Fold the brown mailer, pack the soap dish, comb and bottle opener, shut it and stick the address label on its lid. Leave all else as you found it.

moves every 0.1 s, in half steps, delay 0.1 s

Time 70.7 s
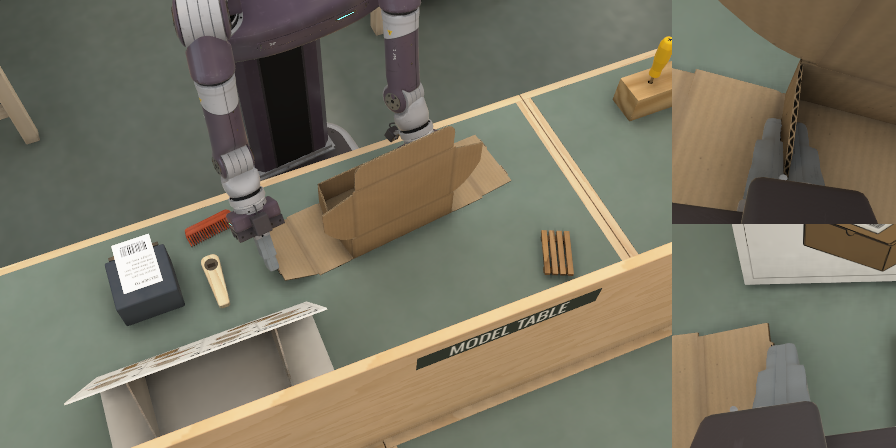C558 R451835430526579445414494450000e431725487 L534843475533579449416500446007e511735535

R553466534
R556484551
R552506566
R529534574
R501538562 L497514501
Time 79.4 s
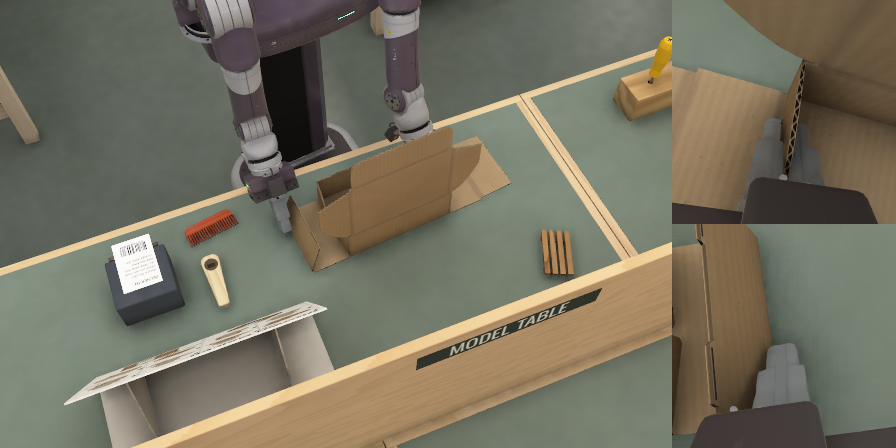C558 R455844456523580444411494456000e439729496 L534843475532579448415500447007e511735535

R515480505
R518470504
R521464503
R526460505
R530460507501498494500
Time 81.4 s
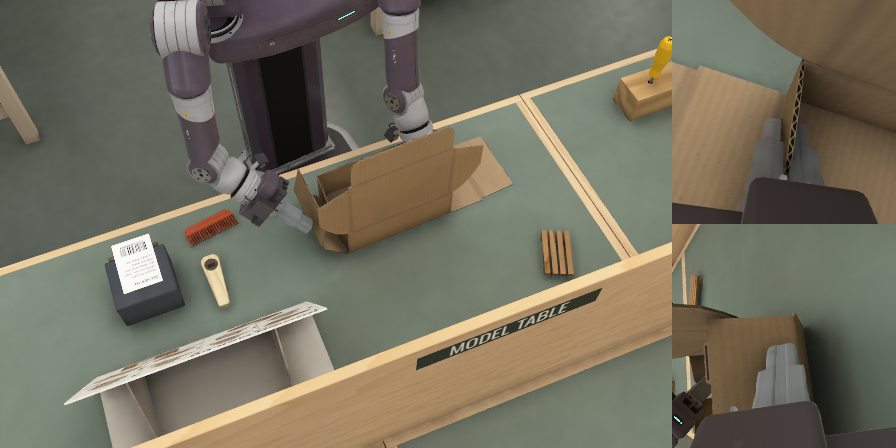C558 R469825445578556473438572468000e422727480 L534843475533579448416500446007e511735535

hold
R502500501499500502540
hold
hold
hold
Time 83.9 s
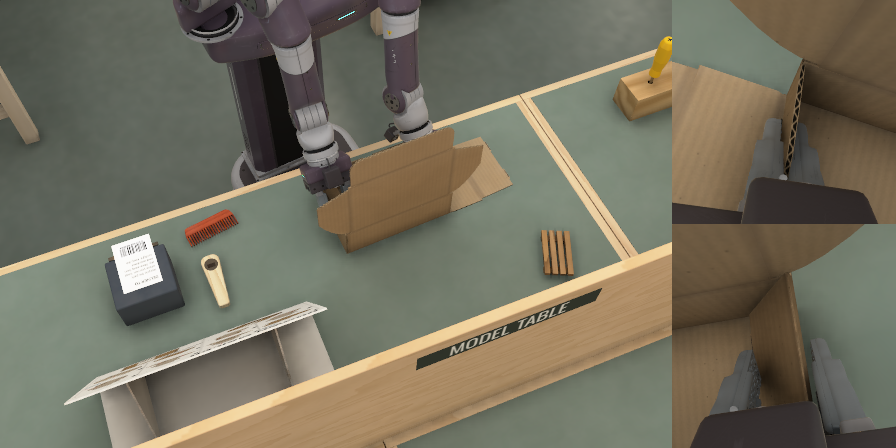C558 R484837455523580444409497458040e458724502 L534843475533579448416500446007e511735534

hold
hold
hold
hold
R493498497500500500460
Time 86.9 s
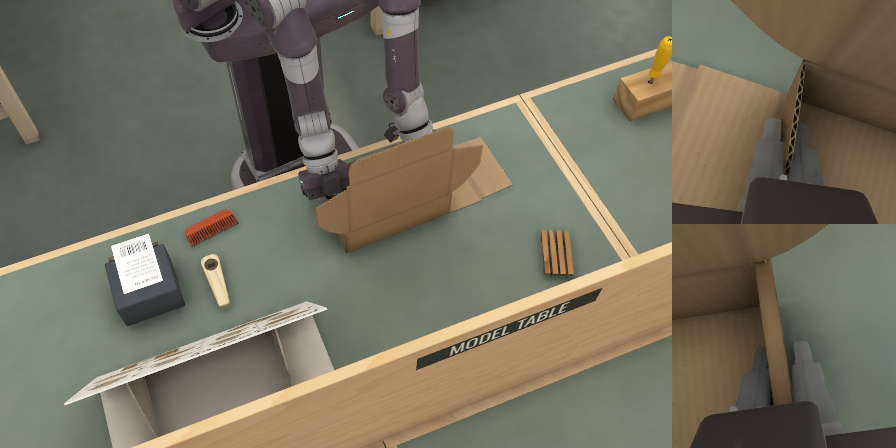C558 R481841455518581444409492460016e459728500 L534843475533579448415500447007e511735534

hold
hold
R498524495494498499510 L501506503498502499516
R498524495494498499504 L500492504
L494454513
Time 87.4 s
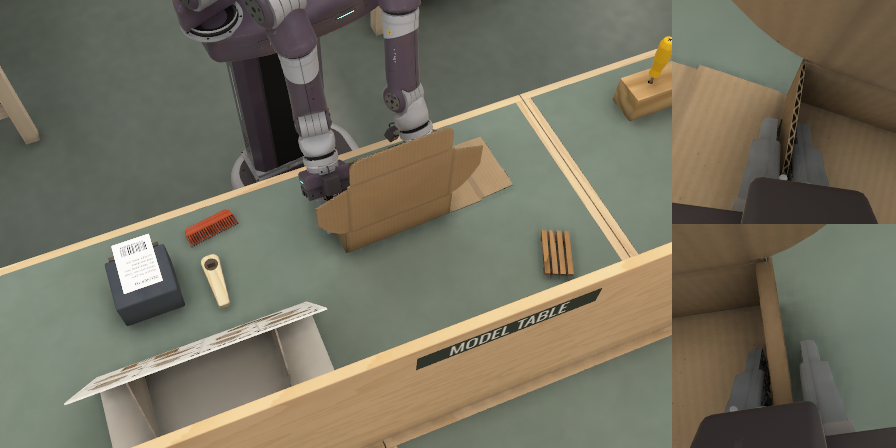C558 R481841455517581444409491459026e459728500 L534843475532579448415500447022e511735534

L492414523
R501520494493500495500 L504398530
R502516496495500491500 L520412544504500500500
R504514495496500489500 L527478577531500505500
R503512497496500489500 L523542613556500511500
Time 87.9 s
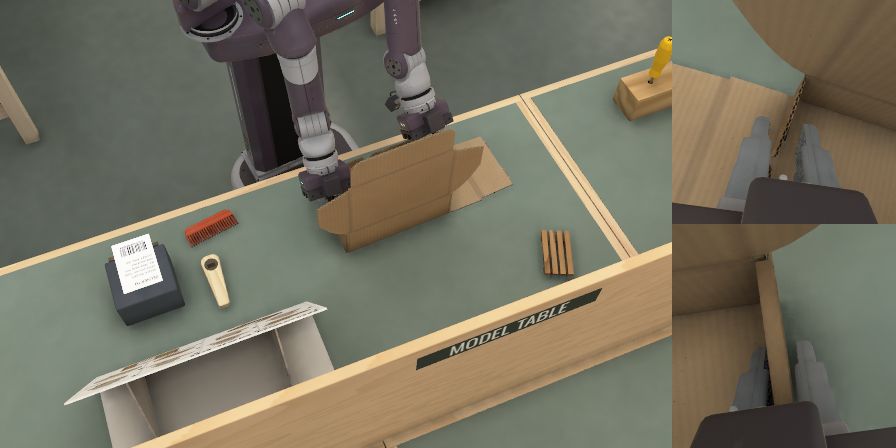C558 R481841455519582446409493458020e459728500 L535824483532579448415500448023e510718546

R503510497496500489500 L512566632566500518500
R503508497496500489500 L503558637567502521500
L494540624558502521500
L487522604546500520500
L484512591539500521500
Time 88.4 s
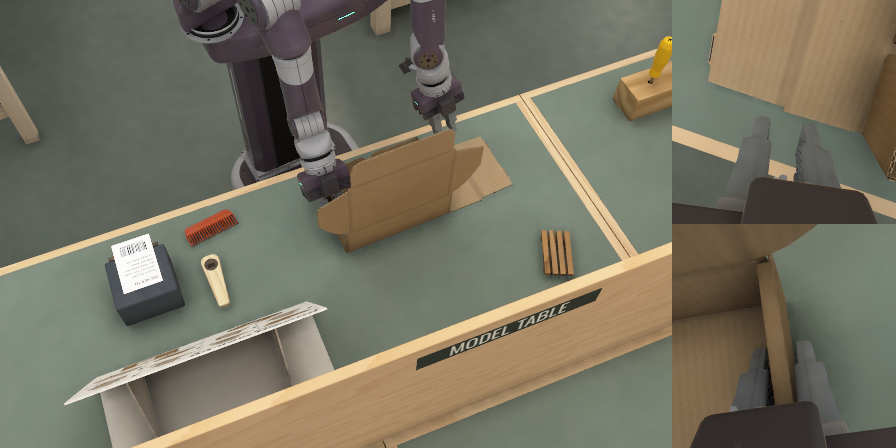C558 R482841455524581447409499458020e457728500 L538835514519598495413514453023e523710530

L482510582534500522500
L477512558523498523500
L475510533509498524500
L476508520503498523500
L480506515501498522500
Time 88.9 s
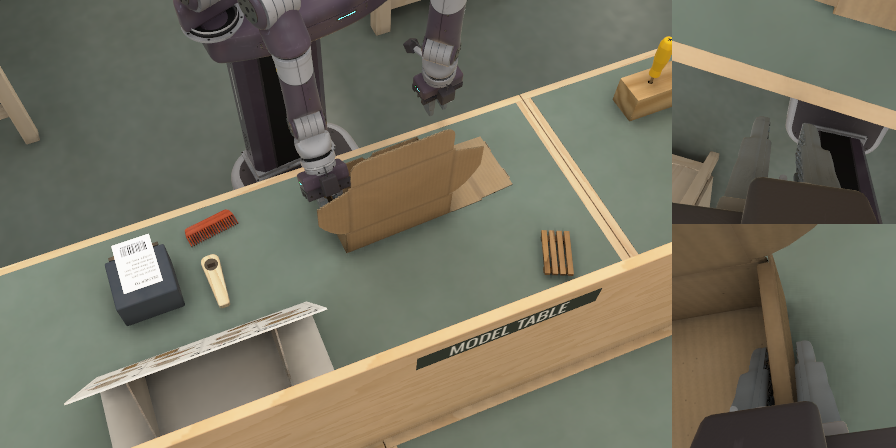C558 R482841455524581447409500458020e457728500 L534837531500598518411508456023e532711524

L498508499493498510500
L521508483486500496500
L528508475484500491500
L528508471482500492500
L532508472482500490500
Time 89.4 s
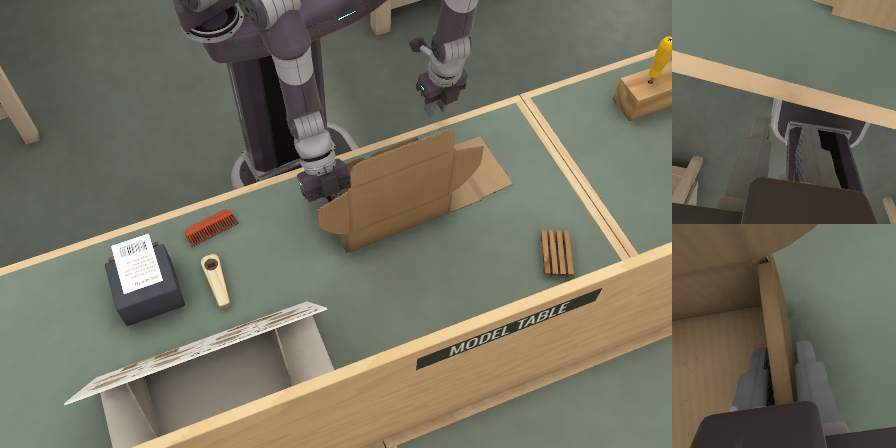C558 R482841455524581447409500458020e457728500 L535839530494599512411500455023e538713526

L535506476483500488500
L535506476484502486500
L554502462473502482500
L592496435454502471500
L619480419439504460500
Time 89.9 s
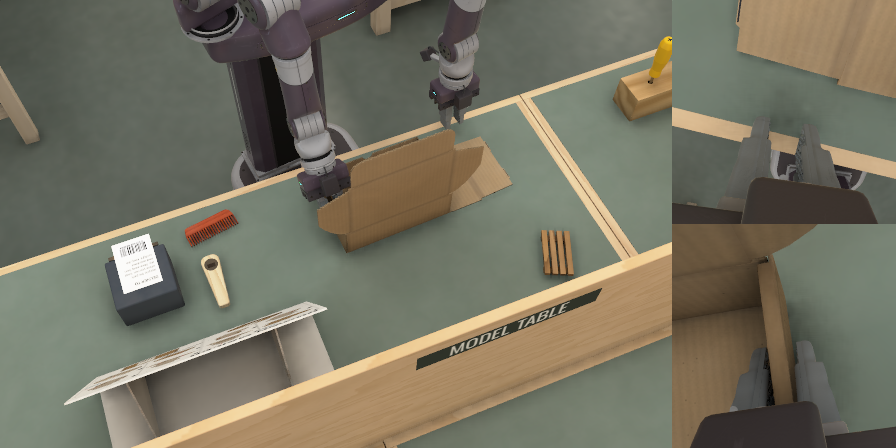C558 R482841455524581447409500458020e457728500 L546841522505600493410501455023e542714528

L623458414432510455500
L593454432444510464500
L544472465469506480500
hold
L498498499
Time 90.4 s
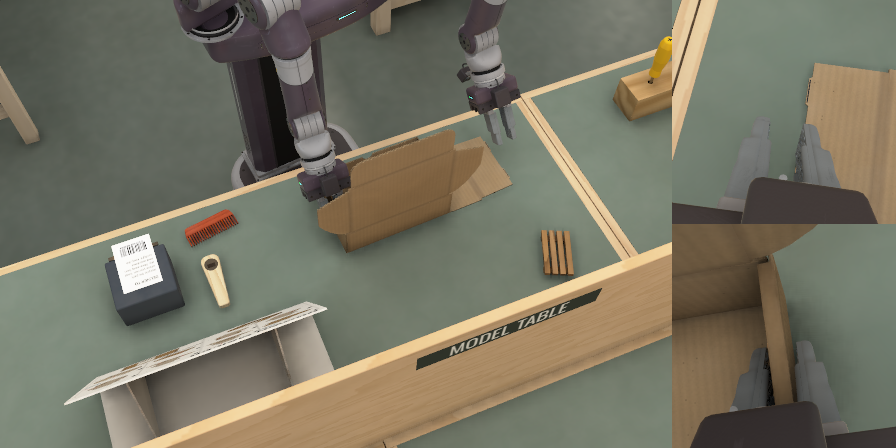C558 R482841455524581447409500458020e457728500 L570834504529581449409507459023e553718535

hold
R500510496495502498480 L503510484499500502478
L513530455498500504500
R500510496 L515540450
L508536473
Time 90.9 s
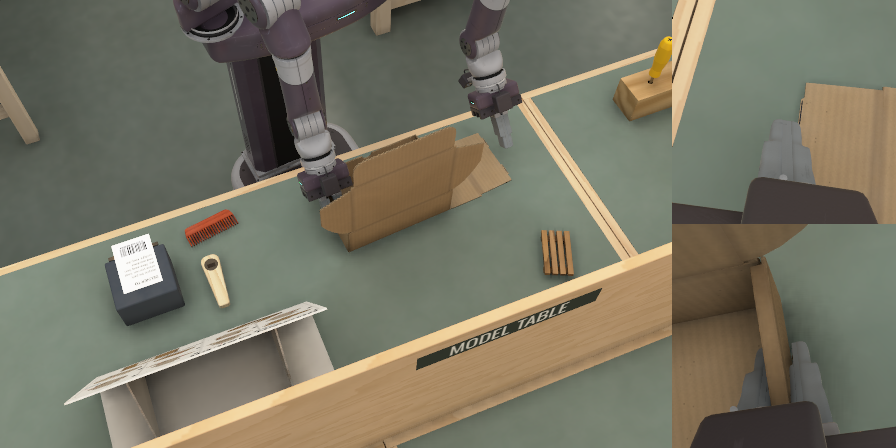C558 R482841455524581447409500458013e457728500 L571837500529580448409506459000e554722533

L499526493
L496514500
L496508498
L495508498
L495508498
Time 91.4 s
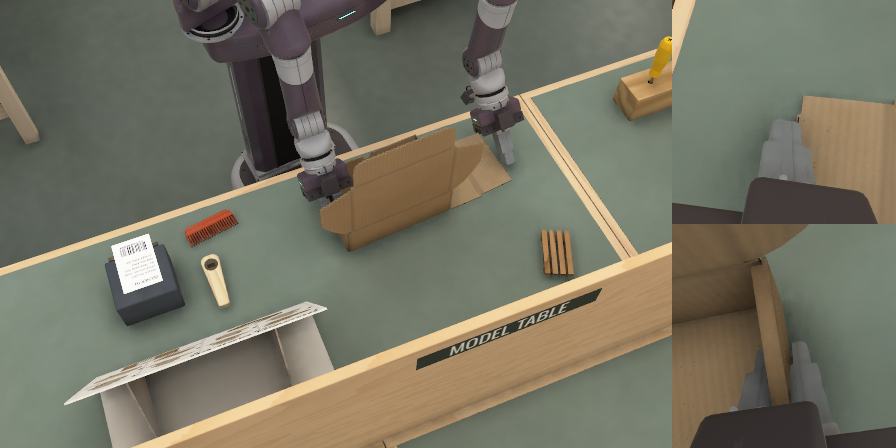C558 R482841455524581447409499458013e457728500 L572843497529580447409506459000e554728530

L495508498
L495506498
L488506497
L485506495
L480506491501502503500
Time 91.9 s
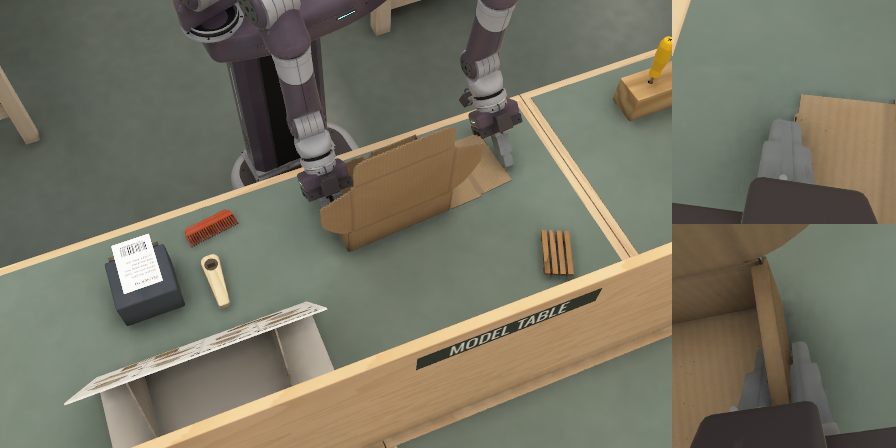C558 R482841455524581447409499458013e457728500 L572844496530580447409506458000e553729529

R500510496496502498500 L480506491
hold
hold
hold
L486494496500500504500
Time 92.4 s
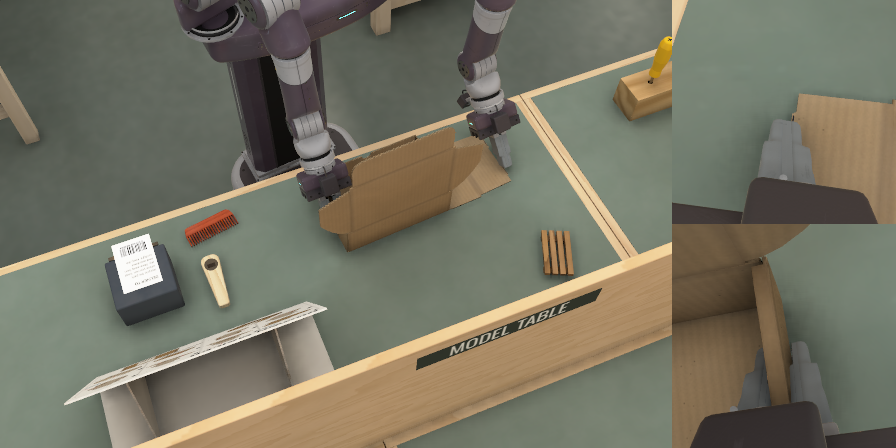C558 R482841455524581446409500458013e456728500 L571844496531580448410507458000e552729528

L486482496500498504500
L484470493
L479464493
L472462490
L464460487
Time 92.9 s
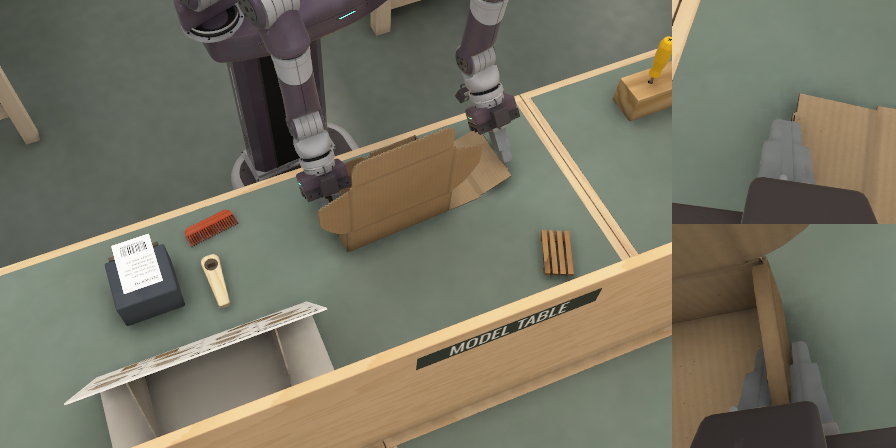C558 R482841455524581447409499458013e456728500 L570837495532580448410507456000e550724528

L453460484
L437462483
L429468487
L421486496
L426512514
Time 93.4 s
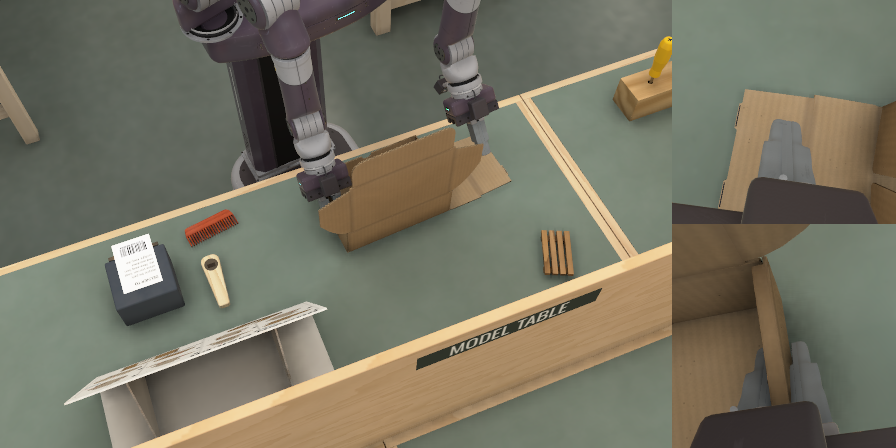C558 R482841455524581446409499458013e457728500 L555828492530580448410506457000e538713526

L440534533
L470546548
L496548553
L514548543
L518544530
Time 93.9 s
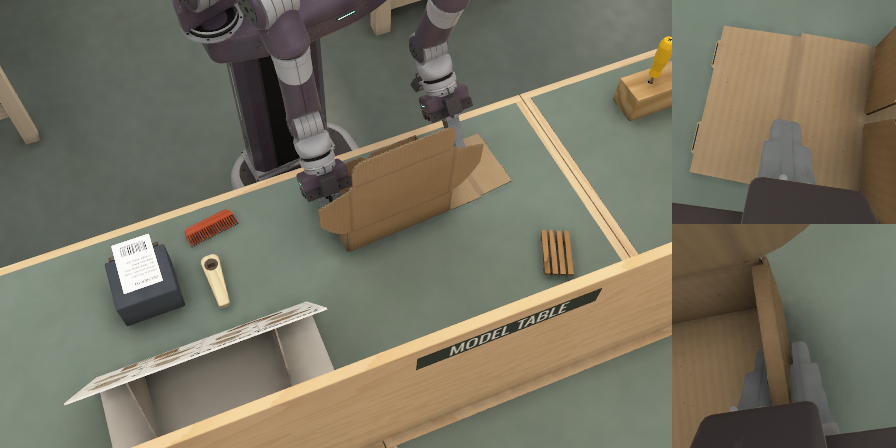C558 R482841455524581446409499458013e457728500 L546838503530580448410506457000e535722520

L510532513
L499518502
L491506496
L487502494
L484502491
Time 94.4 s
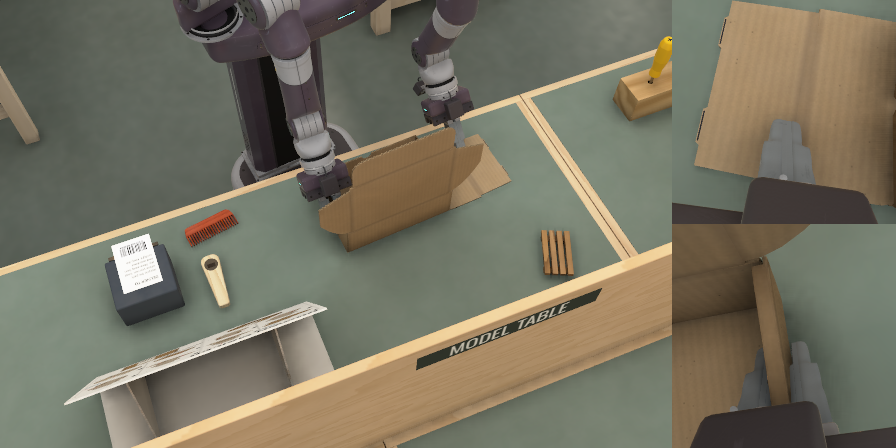C558 R482841455524581446409499458013e457728500 L547843505530580448410506457000e539731519

L484500491499500502500
L490492493
L495480496
L496472498
L493468497
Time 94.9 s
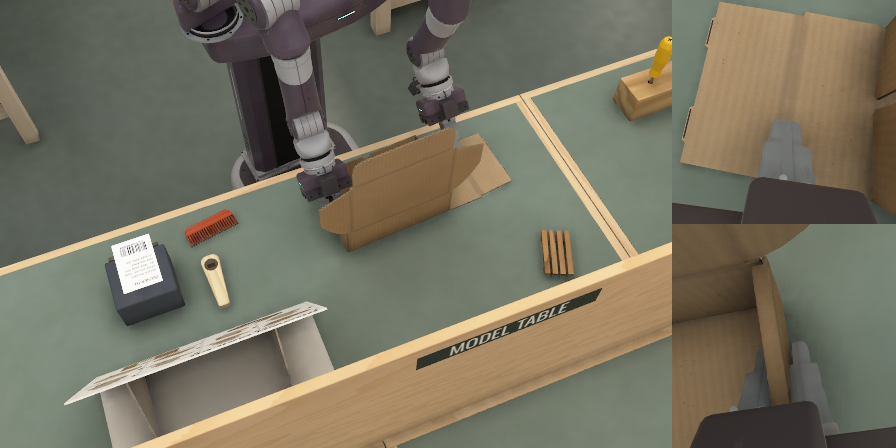C558 R482841455524581447409499458013e457728500 L544841503530580448410505457000e536729518

L488464493
L483462488499500502500
L481468488493500516500
L482476486484500532500
L481484483479500543500
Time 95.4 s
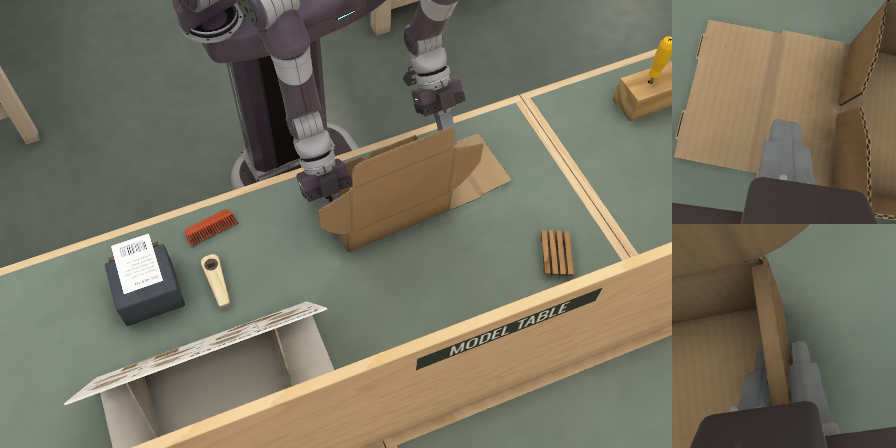C558 R482841455524581446409499458013e457728500 L540832501523580445410497457000e532719521

L475488478477500549500
L466490472476500550500
L467492470476500550500
L495494476478502545500
L530490482480502535500
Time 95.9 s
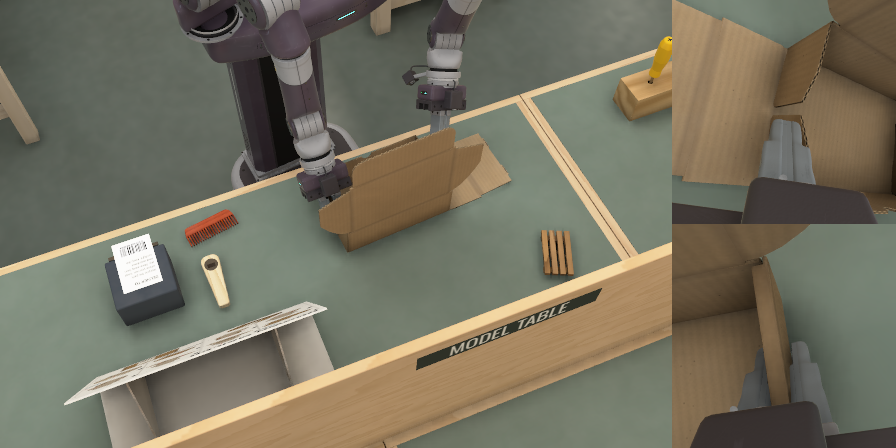C558 R482841455524581446409499458013e457728500 L533829495491570430421452462000e544720527

L547488483484500528500
L546486479488500523500
L544484474491500520500
L541484472492500518500
L525488483
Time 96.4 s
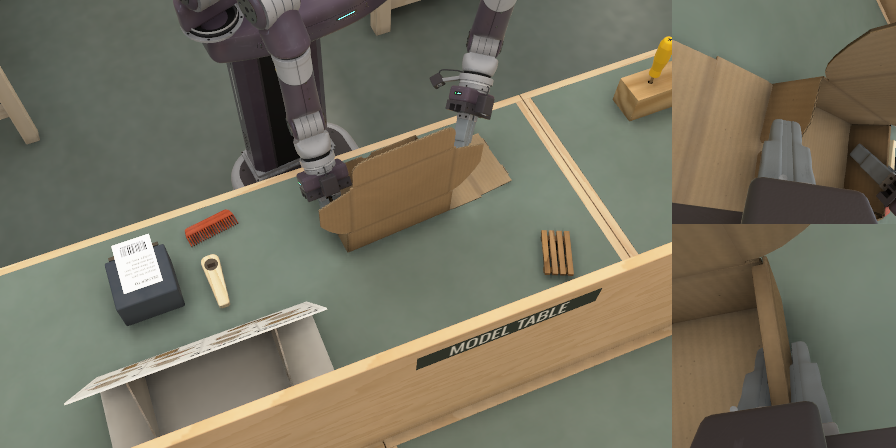C558 R482841455524581447409499458013e457728500 L544826489476558422435431468000e557723536

hold
L501498498
hold
L504500502501500498500
L517498521507500484500
L531496538516500468500
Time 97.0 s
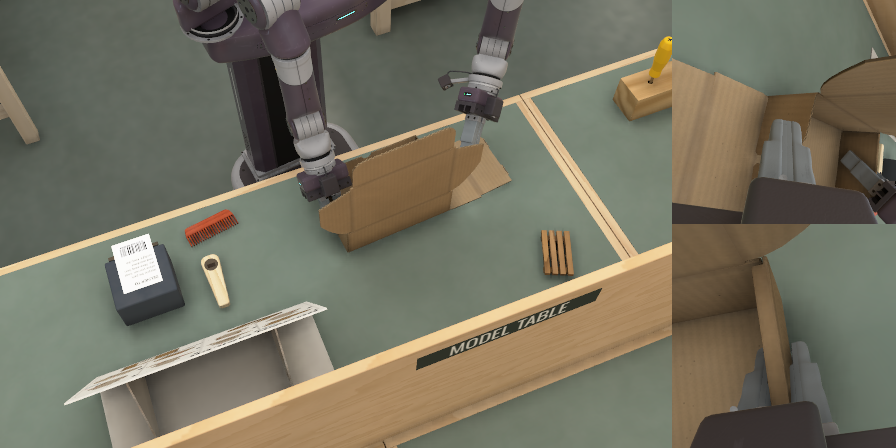C558 R482841455524581447409499458013e457728500 L547825487474556422437429469000e559723537

L541502542525500454500
L546510533529500443500
L550514531532500437500
L550516531531500439500
L550524531526500450500
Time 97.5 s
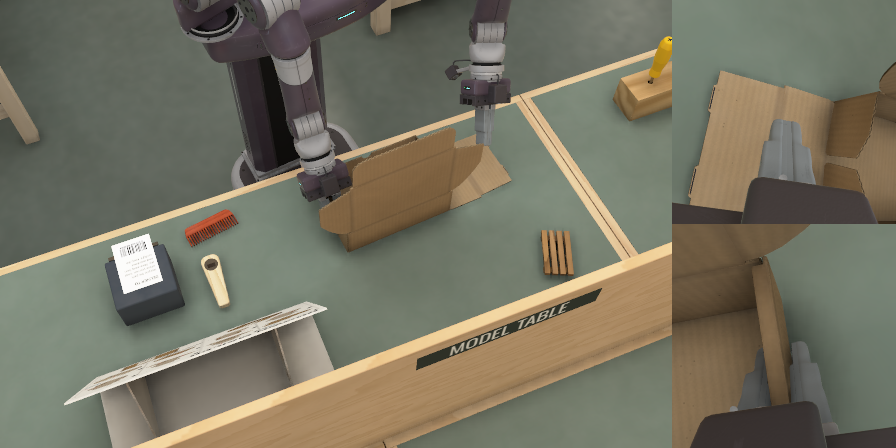C558 R482841455524581447409499458013e457728500 L558826496503576435414468459000e553714538

L552536525521500461500
L545552517515500471500
L533560510511498481500
L517554505
L504542502
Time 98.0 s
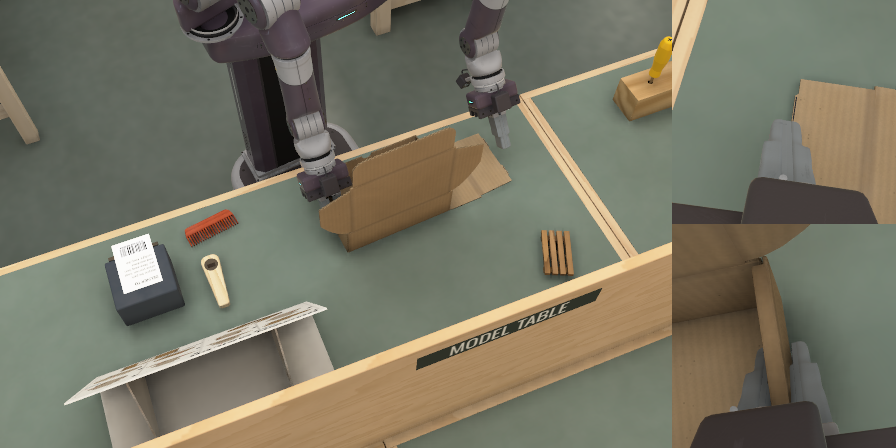C558 R482841455524581447409499458013e457728500 L570837501528580447410504458000e553722534

L496524498
L494512499
L496508498
L496508498
L496508498
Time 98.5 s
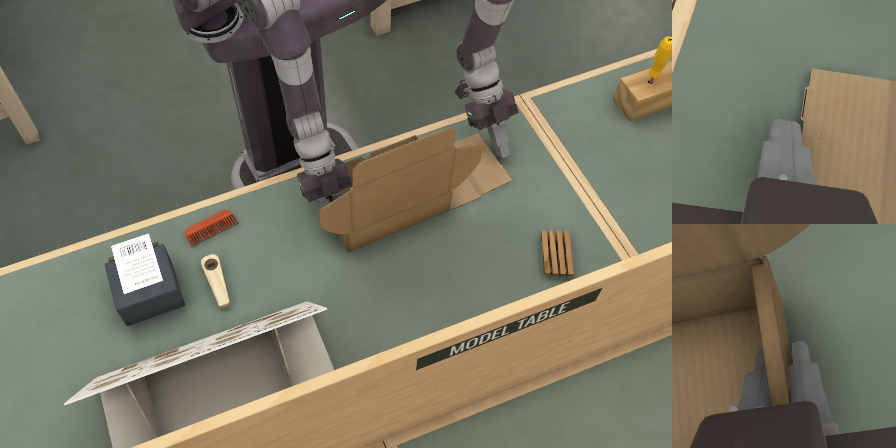C558 R482841455524581447409499458013e457728500 L570843501530580448410505457000e554728531

L495508498
L491506496
L487506494
L486506492
L484506491
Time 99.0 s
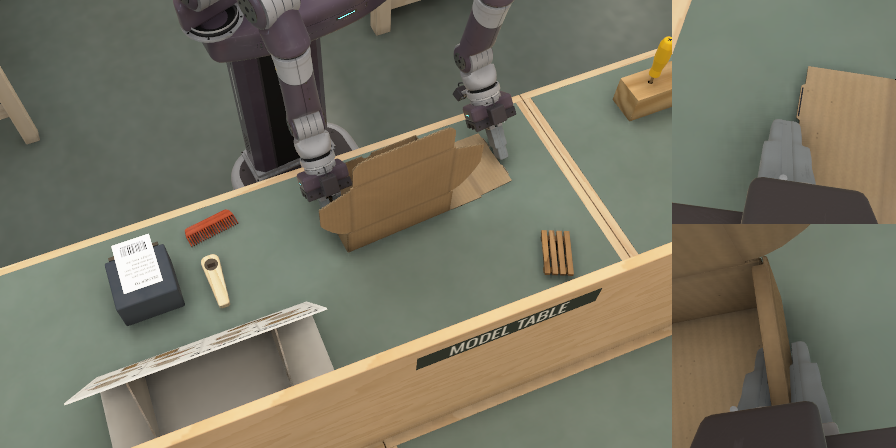C558 R482841455524581447409499458013e457728500 L569844501531580448410506456000e553729530

hold
hold
hold
L487500494
L487492494
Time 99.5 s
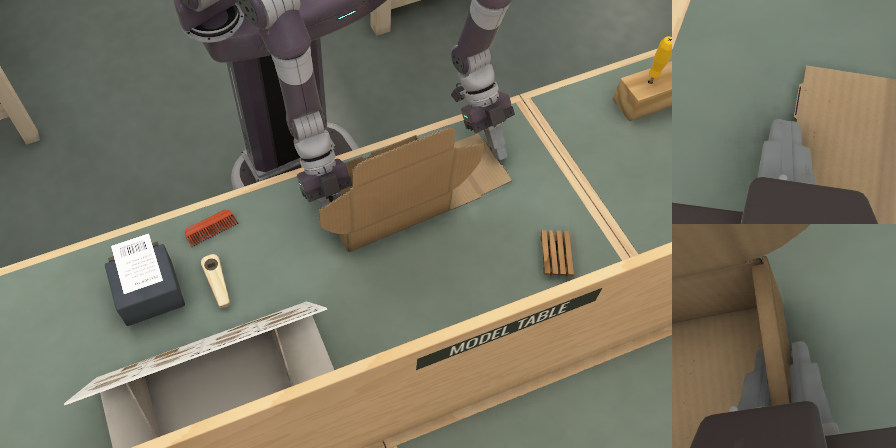C558 R482841455524581447409499458013e457728500 L569844501532580449411507456000e552729529

L486484496
L486480496
L485480495
L485480495
L483476495
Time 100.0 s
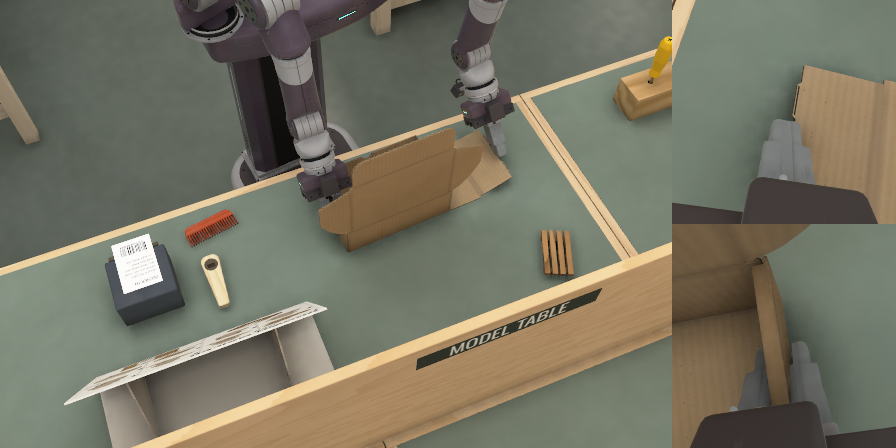C558 R482841455524581447409499458013e456728500 L568840500531580448410507456000e551725530

L483476495
L485486495
hold
hold
L492502499
L490500498
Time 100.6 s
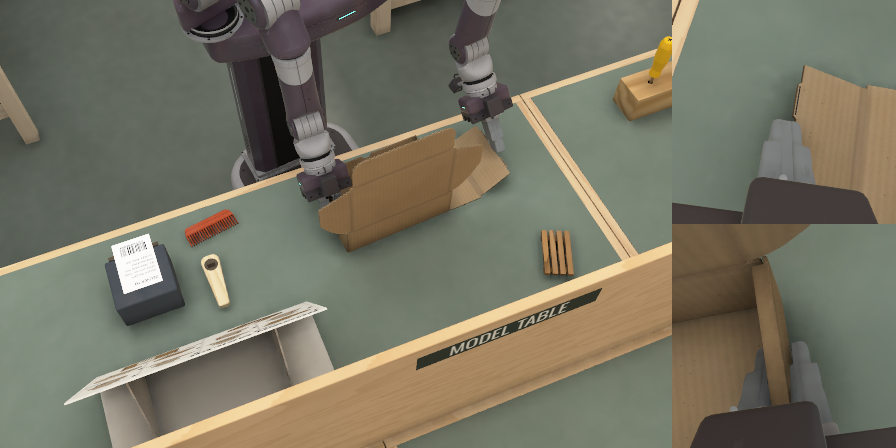C558 R482841455524581447409499458013e457728500 L566836500531580448410506456000e549721530

L480488491
L468474484
L457470473
L451472463
L438484462
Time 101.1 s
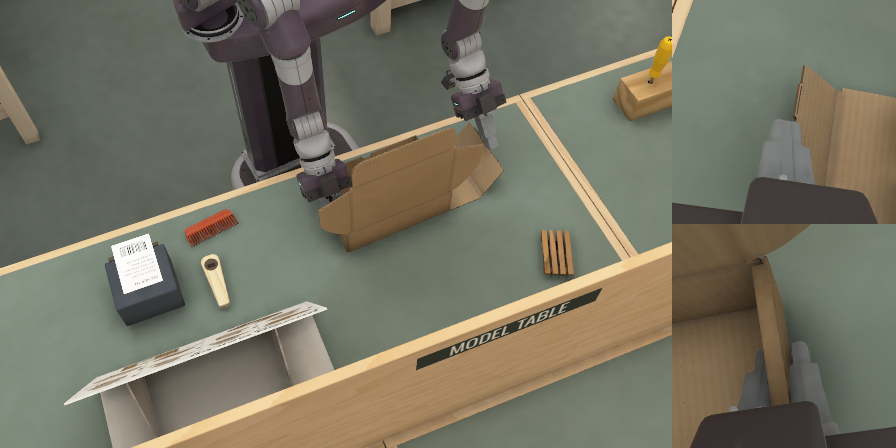C558 R482841455524581447409499458013e457728500 L561829497531580448410506456000e543715529

L432494477499502502500
L434514506
L447534531
L475546548
L499548552
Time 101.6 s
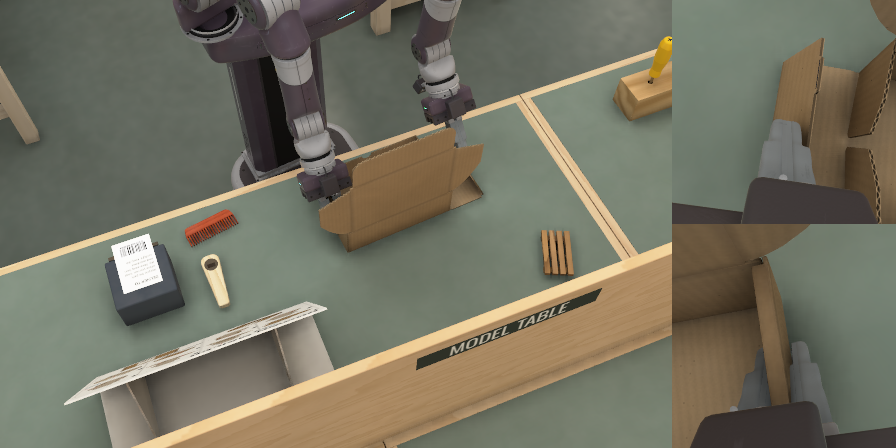C558 R482841455524581447409499458013e457728500 L546833497530580448410506457000e531716522

L512548542
L514544528
L508532512
L500518500
L491508496
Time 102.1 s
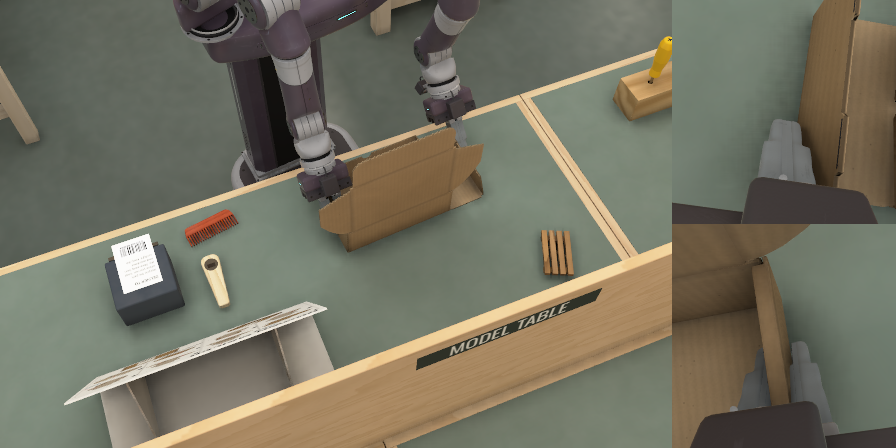C558 R482841455524581447409499458013e457728500 L548843505529580448410505457000e539729521

L487504494
L484502491
L481500489
L481490489
R503510499 L481480489
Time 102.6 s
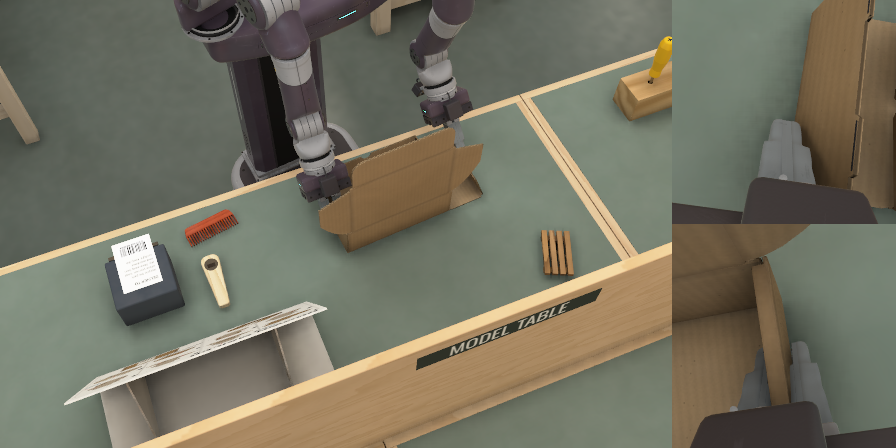C558 R482841455525581447410500457013e456728499 L547843504531580449410507456000e537730519

L481470488
L480466487
L473464482
L469466480495504507500
L467472477489504521500
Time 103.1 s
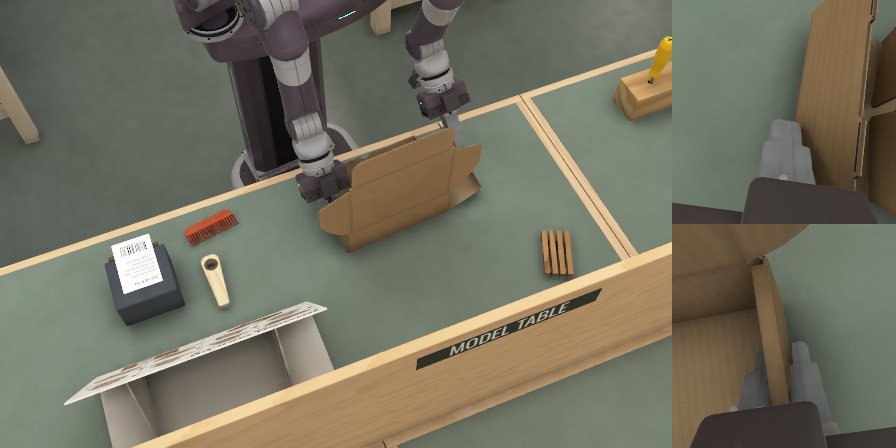C558 R482841455525581447410500457013e456728499 L545835504532580449411508456000e532722521

L467482475481504538500
L466490472477504549500
L462494466474502554500
L457500459472502553500
L463508455473502552500
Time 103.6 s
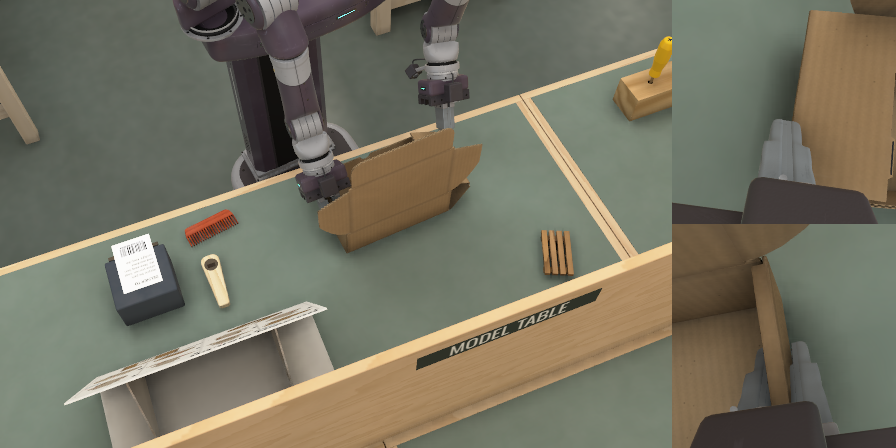C558 R481841455524581447409500458013e456728499 L537828500504576436414470458000e540715528

R502502495500500500500 L511506500507500490510
R502502495 L527510512518498469505
hold
hold
hold
